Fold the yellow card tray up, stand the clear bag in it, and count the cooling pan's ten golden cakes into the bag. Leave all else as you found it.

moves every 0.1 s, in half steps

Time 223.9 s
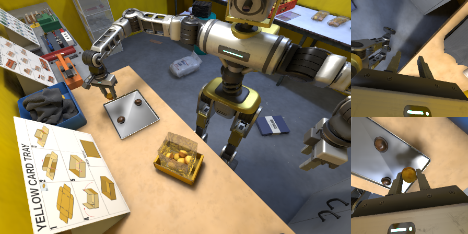C552 R410650401500600500402500522036e444586464 L589622302500600500454500411044e657584319

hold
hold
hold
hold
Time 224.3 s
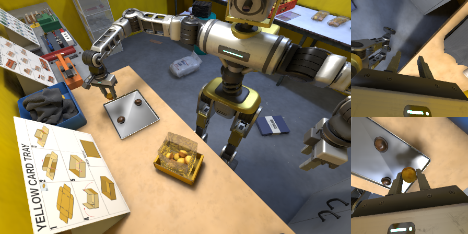C552 R410650401500600500402500522036e444586464 L589622302500600500454500411044e657584319

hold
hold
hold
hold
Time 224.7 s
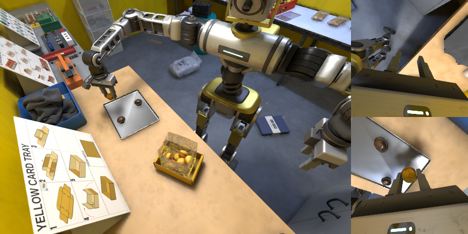C552 R410650401500600500402500522036e444586464 L589622302500600500454500411044e657584319

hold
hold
R526490476500502500500
R554480450500504500500
